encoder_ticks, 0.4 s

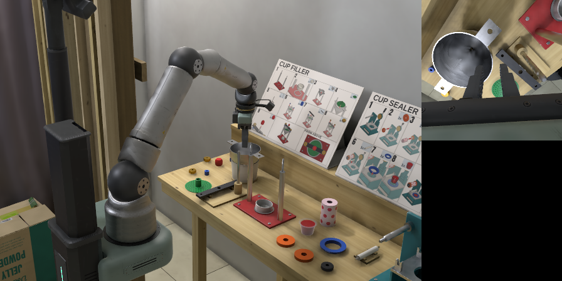R joints -19 39 -2 81 1 60 60, 612 180 173, 0 -1 -100, -68 -73 0, 24. Torso joints 503. Camera -679 -1346 1075, 55 73 -41, 80 -60 0
1835,2493,2030,2971,2056,2727,2730,24,503

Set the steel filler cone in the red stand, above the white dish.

1841,2502,2034,2975,2059,2717,2720,24,503
